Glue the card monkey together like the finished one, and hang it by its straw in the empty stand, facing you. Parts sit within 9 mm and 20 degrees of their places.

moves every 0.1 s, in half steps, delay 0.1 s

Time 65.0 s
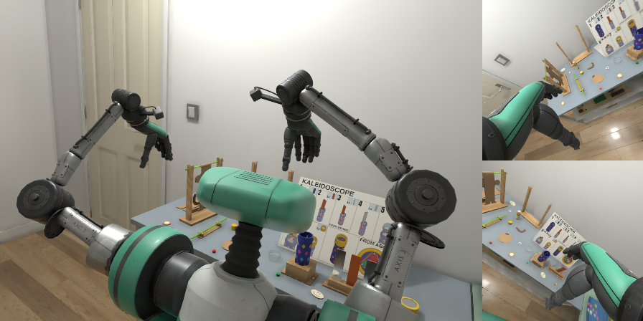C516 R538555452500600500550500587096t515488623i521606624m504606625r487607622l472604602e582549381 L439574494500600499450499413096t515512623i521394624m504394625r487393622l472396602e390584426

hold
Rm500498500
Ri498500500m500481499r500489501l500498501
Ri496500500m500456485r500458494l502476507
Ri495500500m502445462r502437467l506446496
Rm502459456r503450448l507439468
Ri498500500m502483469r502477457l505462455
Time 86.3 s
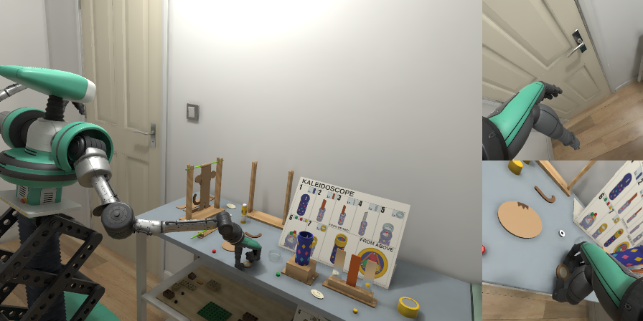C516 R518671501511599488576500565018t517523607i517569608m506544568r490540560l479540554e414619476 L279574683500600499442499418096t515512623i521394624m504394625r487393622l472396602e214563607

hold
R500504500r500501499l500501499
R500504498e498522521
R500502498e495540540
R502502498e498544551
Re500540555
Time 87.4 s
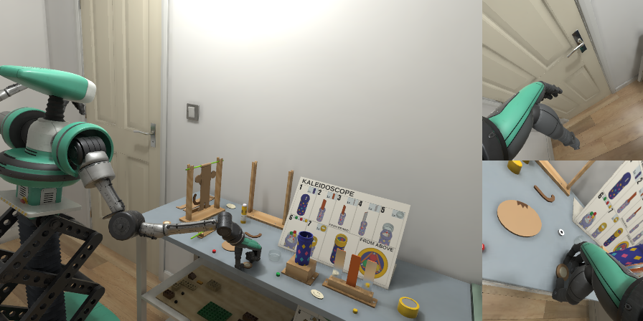C516 R518671501511599489576499565018t517523607i517569608m506544566r490542558l478541553e415632495 L279574683500600499442499418096t515512623i521394624m504394625r487393622l472396602e214563607

hold
hold
R500500500
R500496500
R500494500
R500490500
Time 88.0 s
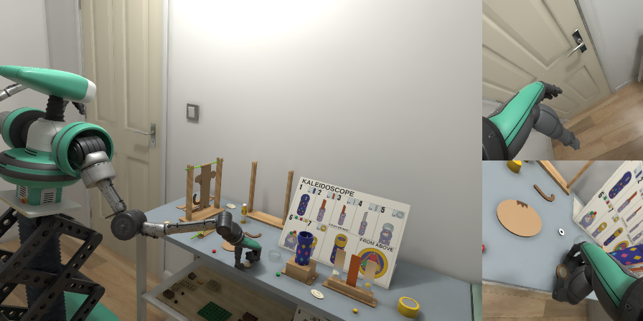C516 R518671501510599488576500565018t517523607i517569608m506544566r490542558l478541553e415633497 L279574683500600499442499418096t515512623i521394624m504394625r487393622l472396602e214563607

R500488500
R500484500
R500478500
R498466502
R496436513
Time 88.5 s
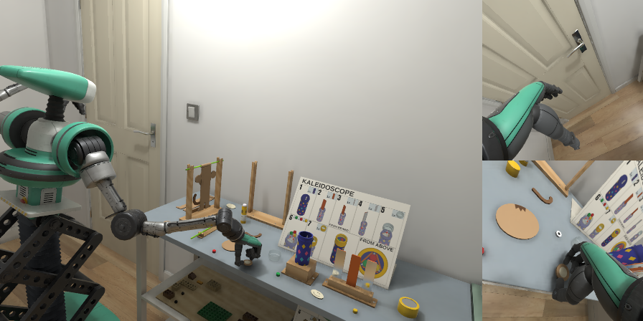C516 R518667501510599488576500565018t517523607i517569608m506544566r490542558l478541553e415633497 L279574683500600499442499418096t515512623i521394624m504394625r487393622l472396602e214563607

R491406526
R484394546
R476402566
R471418583
R465432596500498502500e511500528
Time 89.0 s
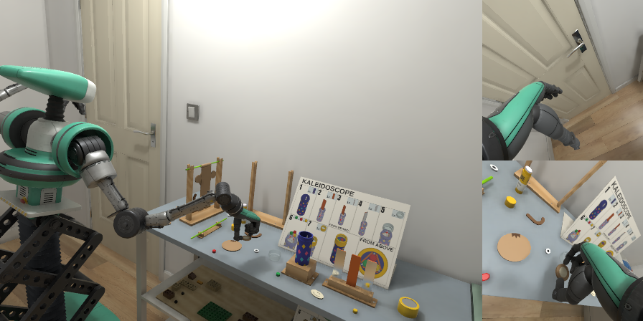C516 R514643513511599488576500565018t517523607i517569608m506544566r490542558l478541553e418630498 L279574683500600499442499418096t515512623i521394624m504394625r487393622l472396602e214563607

R464440602
R463444607
R463448607
R463446605
R463446605
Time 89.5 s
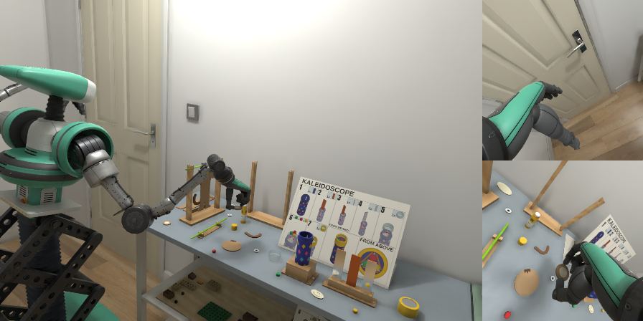C516 R506629537510599487576500565018t517523607i517569608m506544566r490542558l478541553e421630504 L279574683500600499442499418096t515512623i521394624m504394625r487393622l472396602e214563607

R463446605
R463446607
R463446605e530474560
R463446605502500502500e527470568
R465446604e524466571
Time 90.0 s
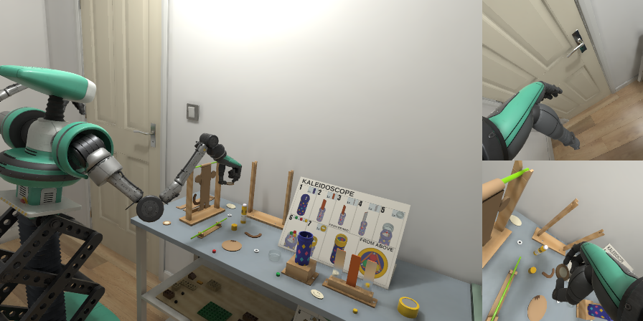C516 R496614565510599487576500565018t517523607i517569608m506544566r490542558l478541553e429624516 L279574683500600499442499418096t515512623i521394624m504394625r487393622l472396602e214563607

R465446604
R463446605
R463446607
R465446606
R465446606
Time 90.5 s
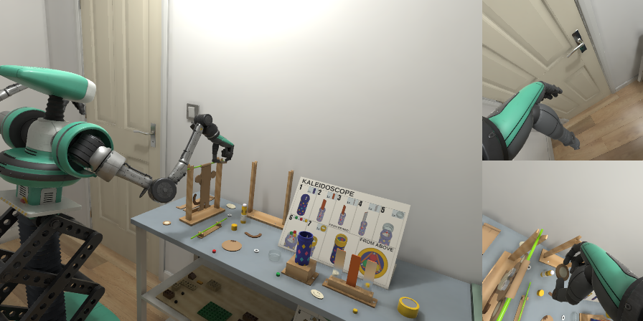C516 R485599597510599488576501565018t517523607i517569608m506544566r490542558l478541553e434611540 L279574683500600499442499418096t515512623i521394624m504394625r487393622l472396602e214563607

R465448606
R462460609
R462480609
R467526594
R475572572
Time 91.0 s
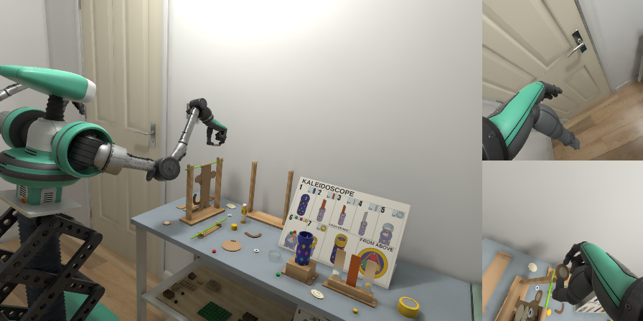C516 R476589625510599487575501566018t517523607i517569608m506544566r490542558l478541553e430599559 L279574683500600499442499418096t515512623i521394624m504394625r487393622l472396602e214563607

R487608541
R497620515
R500626502
R500626500
R498624500
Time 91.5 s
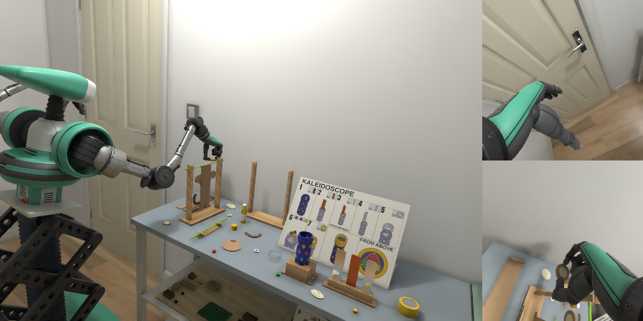C516 R473619633510599488575500566018t517523607i517569608m506544566r490542558l478541553e424616554 L279574683500600499442499418096t515512623i521394624m504394625r487393622l472396602e214563607

R500624498
R500624498
R502624500
R500618500
R500606500
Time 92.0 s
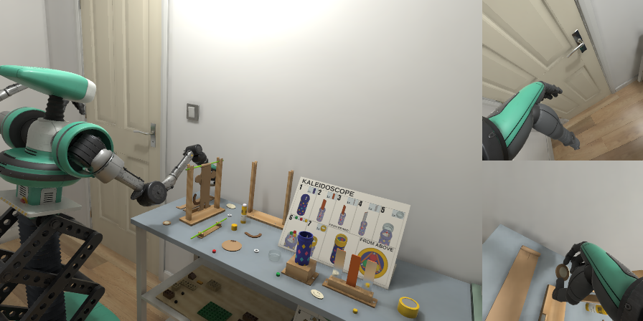C516 R473648633510599488575500566018t517523607i517569608m506544566r490542558l478541553e419626547 L279574683500600499442499418096t515512623i521394624m504394625r487393622l472396602e214563607

R500580500500500500500
R500554500
R500526498
R500510498
R500498500
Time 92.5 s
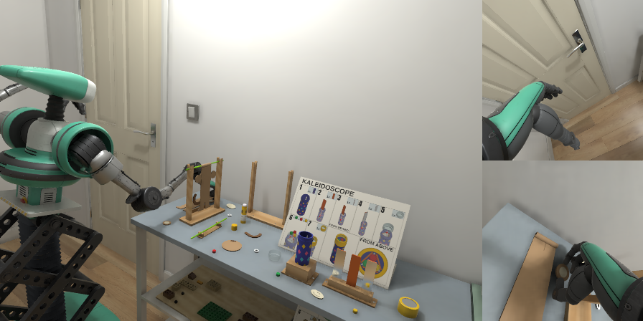C516 R473667632510599488575501566018t517523607i517569608m506544566r490542558l478541553e416631545 L279574683500600499442499418096t515512623i521394624m504394625r487393622l472396602e214563607

R500498500
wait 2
R500500502
R503504504
R505506505
R505508507500502500500
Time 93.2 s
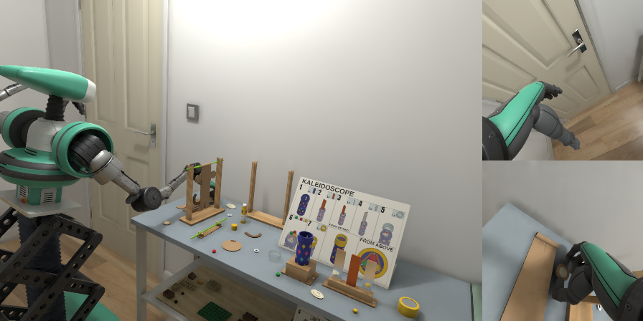C516 R473668633510599488575500566018t517523607i517569608m506544566r490542558l478541553e416630545 L279574683500600499442499418096t515512623i521394624m504394625r487393622l472396602e214563607

R503508506
R503510504
R500510500t499501499i501495498m500501499
R500506500
R500500500
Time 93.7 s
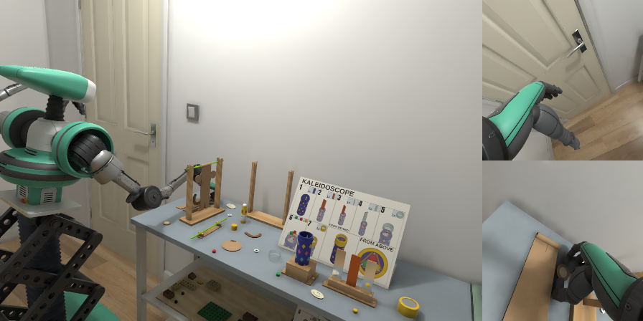C516 R474670634510599488576500565019t517523607i518569607m506545565r490542558l478541553e415630547 L279574683500600499442499418096t515512623i521394624m504394625r487393622l472396602e214563607

R500498500
hold
hold
hold
hold
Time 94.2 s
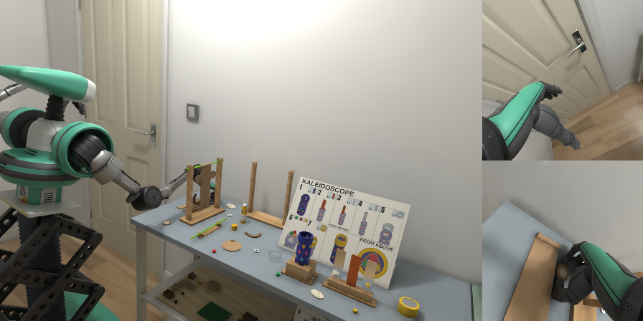C516 R474670634510599488576500565019t517523607i518569607m506545565r490542558l478541553e415630547 L279574683500600499442499418096t515512623i521394624m504394625r487393622l472396602e214563607

R496498501
R494498503
hold
hold
hold
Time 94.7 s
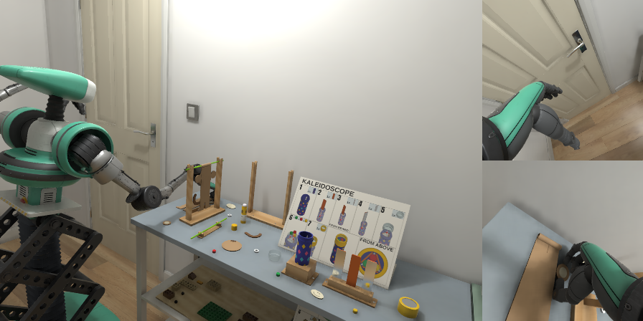C516 R473670634510599488576500565019t517523607i518569607m506545565r490542558l478541553e415630547 L279574683500600499442499418096t515512623i521394624m504394625r487393622l472396602e214563607

R500498500i500498499
R500496500t501500500i500499500
R500492500t500499500i500501500
R500488500t500498500i500502500
R500474500t499497500i500503500
R500454500t499497500i499505500m500499504r500499503l500498502
R500422498m500500506r500499505l500498503
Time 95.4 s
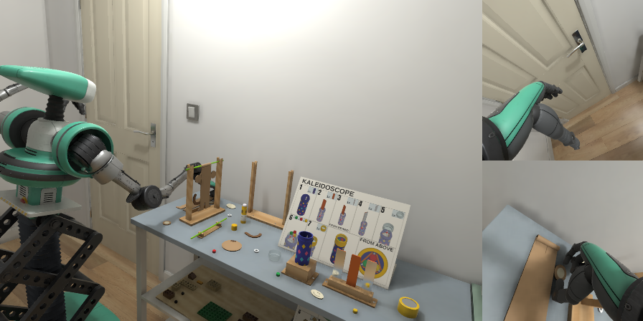C516 R473667635510599488576500565022t517521607i518571607m506545565r490542558l478541553e415630547 L279574683500600499442499418096t515512623i521394624m504394625r487393622l472396602e214563607

R498396498i499503500m500500506l500499502
R498380500m500500505r500500504l500500502
R498374500m500499503
R497372494500498502500m500499502r500500502l500500502
R491376483500494502500
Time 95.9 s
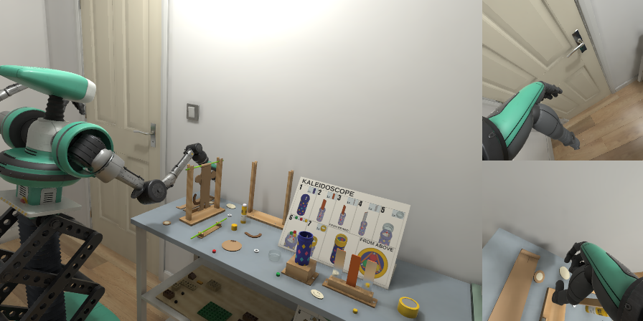C516 R473637635510599488576500565025t516519607i517575607m506544573r490540565l478540557e421621552 L279574683500600499442499418096t515512623i521394624m504394625r487393622l472396602e214563607

R474392460500482502500l500500502
R457410433503468504500
R443434413503460506500l501500502
R437450402503454506500
R434458399501452506500e513520430
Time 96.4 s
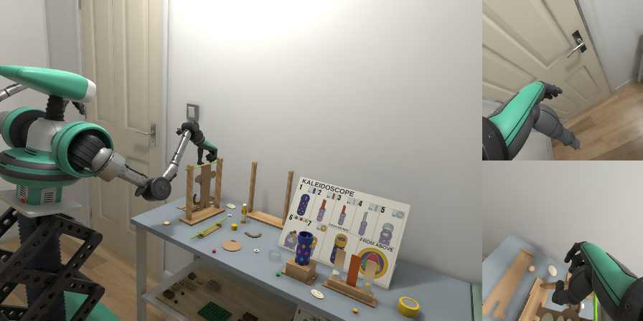C516 R465614622510599493561500579025t516519607i517575607m506543574r490540566l478539559e424621547 L279574683500600499442499418096t515512623i521394624m504394625r487393622l472396602e214563607

R434460397501452506500e530500413
R432460397500452508500e541482394
R432460397500450510500e542468386
R432458399500450510500e533458386
R432462399500452510500e523456386
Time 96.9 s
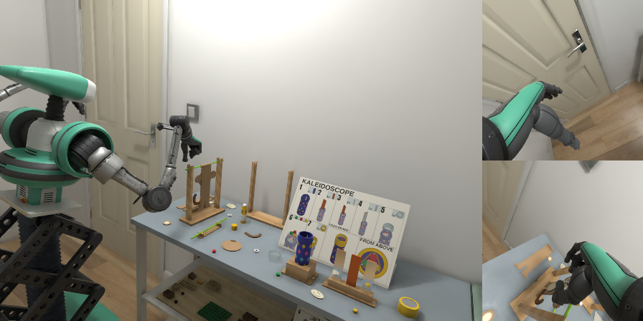C516 R446602593507600500518499598025t516519607i517575607m506543574r490540566l479540560e433618517 L279574683500600499442499418096t515512623i521394624m504394625r487393622l472396602e214563607

R432474399498452511500e505464389
R435498406498454511500e486482395
R456548437498466509500e461508402
R476596470497482505500e440536418
R492622489499494504500e424558443
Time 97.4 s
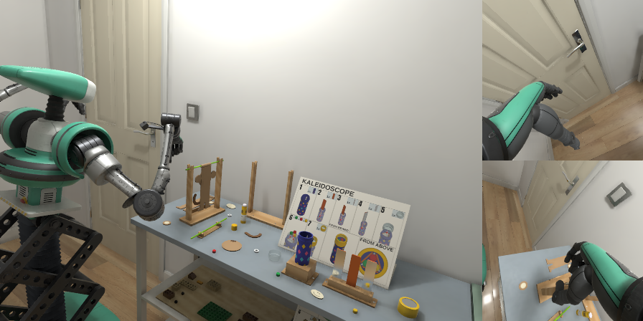C516 R432601572501600501484499599025t516519607i517575607m506543574r490540566l479540560e430615495 L279574682500600499442499418096t515512623i521394624m504394625r487393622l472396602e214563607

R500628498
R500628500
R500626502
R500624500
R500624500
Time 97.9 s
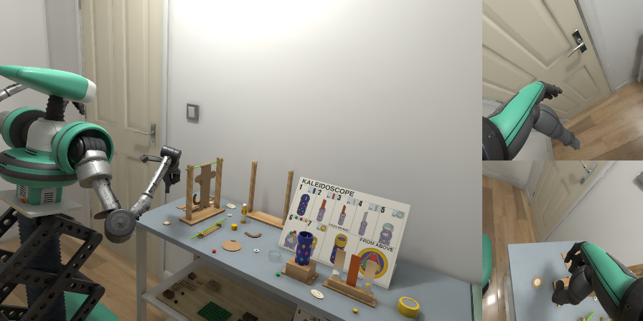C516 R430638571499600500481500598025t516519607i517575607m506543574r490540566l479540560e406631482 L279574683500600499442499418096t515512623i521394624m504394625r487393622l472396602e214563607

R500618500
R502608500
R500584500
R500556502
R500528500
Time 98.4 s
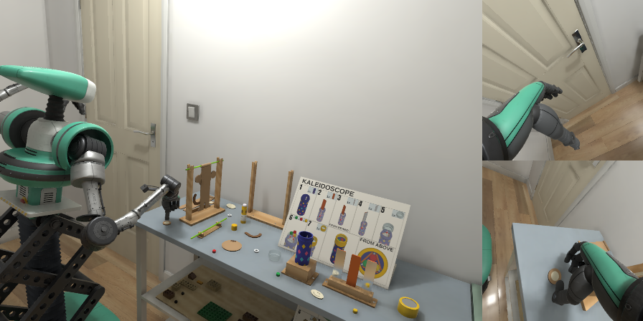C516 R430665571499600500481500598025t516519607i517575607m506543574r490540566l479540560e395634479 L279574683500600499442499418096t515512623i521394624m504394625r487393622l472396602e214563607

hold
R500500500
hold
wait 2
R502500498
R503504495
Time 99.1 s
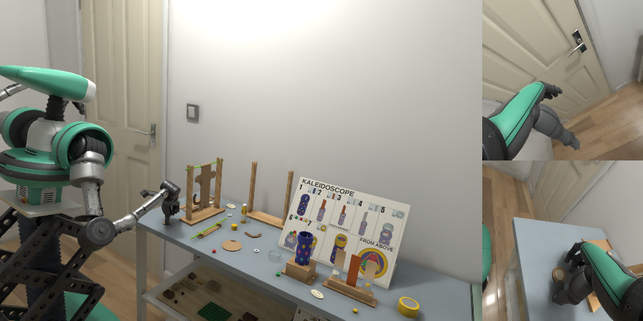C516 R430667571500600500481500598025t516519607i517575607m506543574r490540566l479540560e395634479 L279574683500600499442499418096t515512623i521394624m504394625r487393622l472396602e214563607

R505506495
R504508497
R502510500
R500510500
R500506500
